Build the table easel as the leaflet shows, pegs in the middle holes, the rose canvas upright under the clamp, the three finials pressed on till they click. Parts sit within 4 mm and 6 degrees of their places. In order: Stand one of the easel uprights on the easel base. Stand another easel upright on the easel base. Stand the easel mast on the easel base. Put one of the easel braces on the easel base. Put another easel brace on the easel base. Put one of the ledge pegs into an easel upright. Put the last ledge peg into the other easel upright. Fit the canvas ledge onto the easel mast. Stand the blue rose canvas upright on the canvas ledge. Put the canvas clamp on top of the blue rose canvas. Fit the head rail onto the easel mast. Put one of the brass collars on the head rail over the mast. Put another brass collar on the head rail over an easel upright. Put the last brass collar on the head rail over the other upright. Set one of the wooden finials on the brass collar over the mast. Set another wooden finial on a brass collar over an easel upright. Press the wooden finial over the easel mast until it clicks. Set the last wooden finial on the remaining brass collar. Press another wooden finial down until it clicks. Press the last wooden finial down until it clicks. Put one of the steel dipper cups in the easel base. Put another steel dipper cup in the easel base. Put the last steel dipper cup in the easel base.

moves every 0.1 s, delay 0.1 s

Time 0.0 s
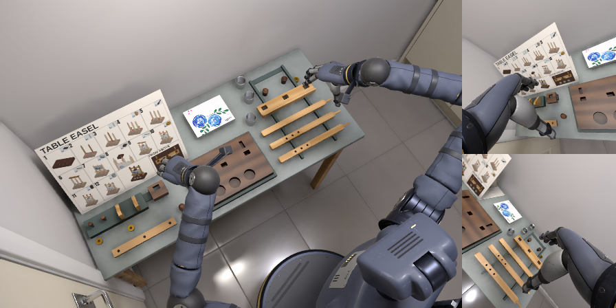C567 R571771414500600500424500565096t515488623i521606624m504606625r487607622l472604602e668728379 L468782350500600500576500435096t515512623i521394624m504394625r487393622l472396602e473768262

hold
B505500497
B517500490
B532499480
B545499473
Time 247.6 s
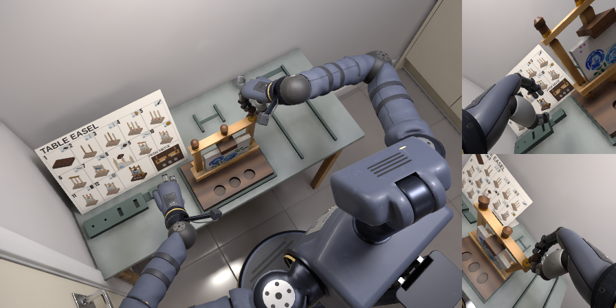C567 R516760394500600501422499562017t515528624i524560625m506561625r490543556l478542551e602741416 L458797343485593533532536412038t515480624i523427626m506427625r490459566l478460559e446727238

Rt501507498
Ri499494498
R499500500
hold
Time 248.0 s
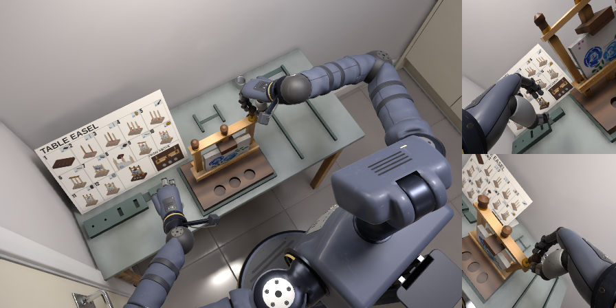C567 R516761394500600501422499562018t516528624i524560626m506562626r490543556l478542551e602741416 L457799341487593535531537413038t515480624i523427626m506427625r490459566l478460559e447728235

R500503499499500499500
R501506500498500499500
R500507500
R500506500
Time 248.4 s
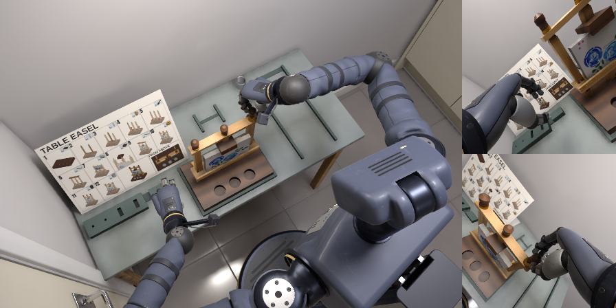C567 R516762394501600499422501562018t515528624i524560626m506561626r490543556l478542551e602742416 L457799341487593535531537413038t515480624i523427626m506427625r490459566l478460559e447728235

R500505500
R500505500
R500506500
R501506500
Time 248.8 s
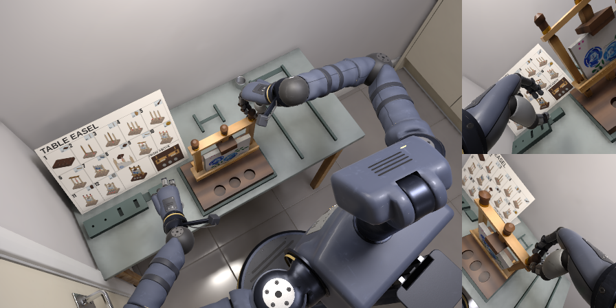C567 R516765394501600499422501562018t515528624i524560626m506561626r490543556l478542551e603743416 L457799341487593535531537413038t515480624i523427626m506427625r490459566l478460559e447728235

R501504500t500507498i499495498
hold
hold
hold
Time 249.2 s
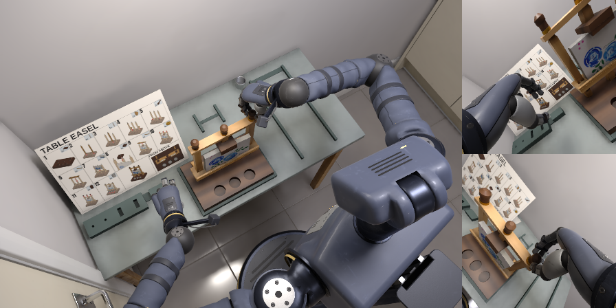C567 R517766394501600499422501562018t515528624i524559625m506561626r490543556l478542551e603744416 L457799341487593535531537413038t515480624i523427626m506427625r490459566l478460559e447728235

hold
Rt500504499i499497499m500499499
Rt500501500i500499500m500499500
Rt500499500i500501500m500501500
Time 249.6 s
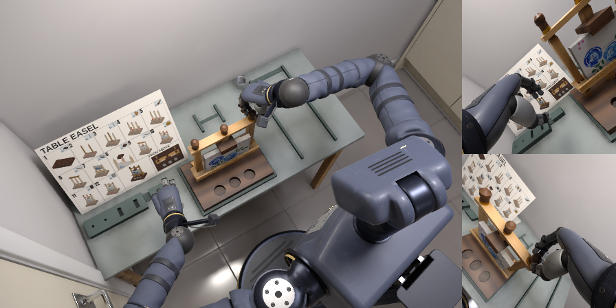C567 R516766394501600499422501562018t514527624i524559625m506561625r490543556l478542551e603744416 L457799341487593535531537413038t515480624i523427626m506427625r490459566l478460559e447728235

Rt500498500i500503500m500503500
Rt500496500i500504500m500505500
Rt500495500i500508500m500507500r500499502l500499501
Rt501498500l500498504
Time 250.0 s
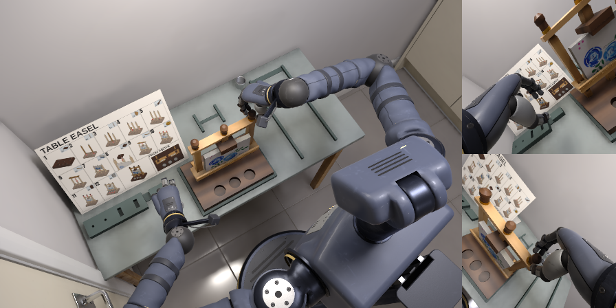C567 R516766394501600499422501562025t514524624i524563625m506565625r490543556l478542551e603744416 L457799341487593535531537413038t515480624i523427626m506427625r490459566l478460559e447728235

Rt501501500r500498506l500499503
R500497499r500499504l501499505
R500492499
R501488499r500500502l500500503
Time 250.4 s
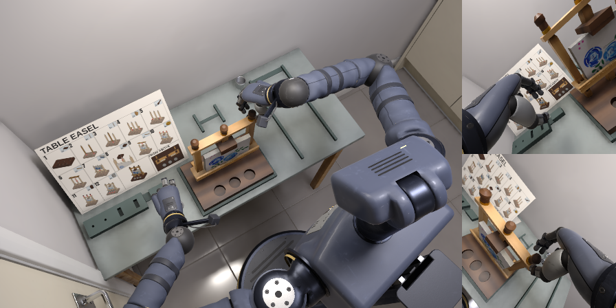C567 R516765394501600499422501562030t515524624i524569625m506570626r490541562l478540556e603744416 L457799341487593535531537413038t515480624i523427626m506427625r490459566l478460559e447728235

R503488498501500500500r500500502l500500502
R504491498r500500502
R502495498r500500502l501500501
Rr500500502l501500501
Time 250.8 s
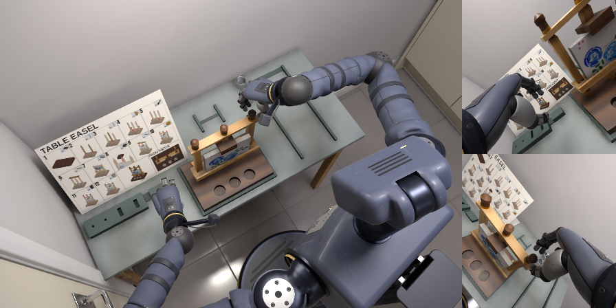C567 R517761393500600500422500562030t515524624i524569625m506570626r490541564l478540558e602742416 L457799341487593535531537413038t515480624i523427626m506427625r490459566l478460559e447728235

hold
Rt500505500i500495500m500494500r500499501
hold
Ri500495500m500494500
Rt500504500i500495500m500494500
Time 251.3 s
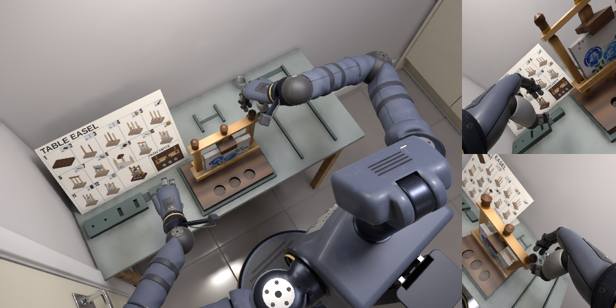C567 R517761393501600500422501562023t515528624i524565625m506565626r490540566l479540559e602742416 L457799341487593535531537413038t515480624i523427626m506427625r490459566l478460559e447728235

Ri500495500m500494500
Rt500504500i500495500m500494500
Rt500504500i500495500m500494499
Rt500504500i500495500m500494500
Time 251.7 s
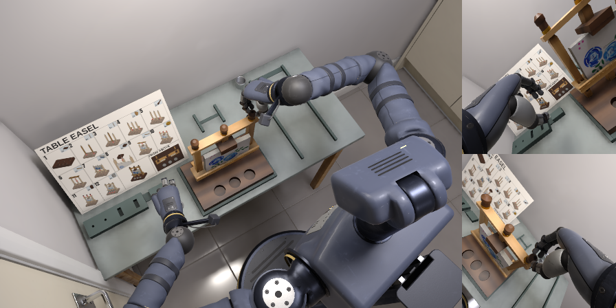C567 R517761393501600500422501562012t515532624i524559625m506558626r490540566l479540559e602742416 L457799341487593535531537413038t515480624i523427626m506427625r490459566l478460559e447728235

Rt500504500i499495500m500495500
Rt500504500i499495500m500496500
Rt500504500i500495500
Rt500504500
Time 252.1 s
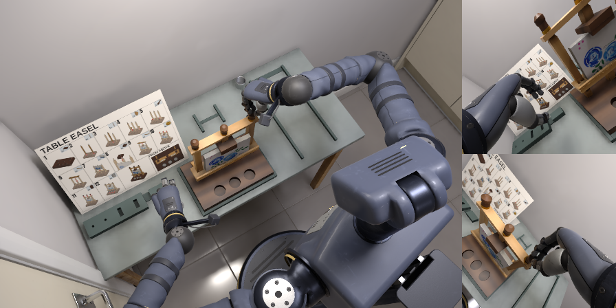C567 R517761393501600500422501562001t515537624i524554626m506552626r490540566l479540559e602742416 L457799341487593535531537413038t515480624i523427626m506427625r490459566l478460559e447728235

Rt499505500
Rt500502500
Rt501509497i498495498m500495498r500500499
Rt502519492i497490496m499490495r500500497l500500498
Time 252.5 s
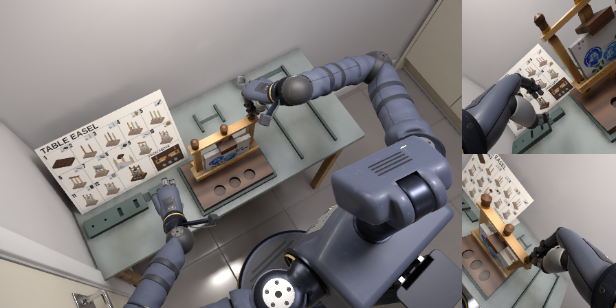C567 R517761393501600500422501562000t515540625i524551626m506551625r490540566l479540559e602742416 L457799341487593535531537413038t515480624i523427626m506427625r490459566l478460559e447728235

Rt503526488i496487494m499487493
Rt502518492i497491496m499492495r500500497l501500497
R500501500500500501500t501508497i498496498m501497498r500500497
R501504501t500499500i499499500m501502501r500500497l501501498
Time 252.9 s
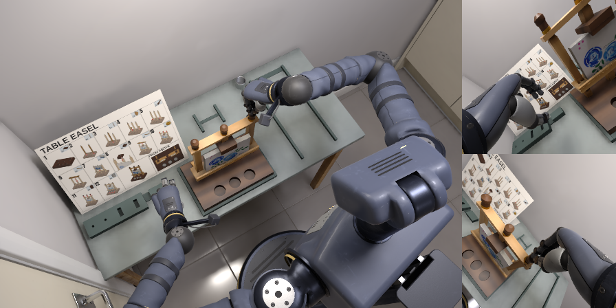C567 R517761393501600500422501562000t515545623i524549625m504547624r490540563l479540557e602742416 L457799341487593535531537413038t515480624i523427626m506427625r490459566l478460559e447728235

R501506501501500501500t499499500r500500497l500500498e506500501
R500507501t499500499i500498499m499501500r500501498l500500498
R500510501t501513495i498492497m500496498l500500499
R500512501t502523489i496486494m499491495r500502500
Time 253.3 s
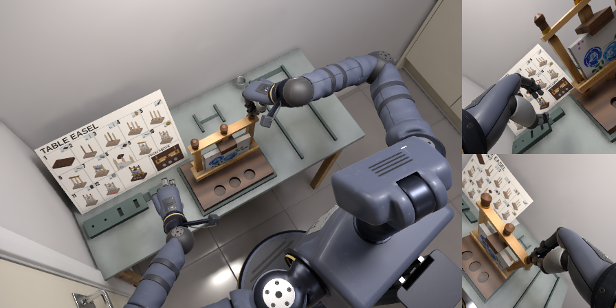C567 R517762393498600501422498562000t516542624i524550626m505547623r490540560l479540554e604742416 L458799341487593535531537413038t515480624i523427626m506427625r490459566l478460559e447728235

R501513500t502520491i497491495m500495497
Rt502521491i496490495m499495497r499501500
Rt501516494m499496499
Rt501511496i498493497m500498500
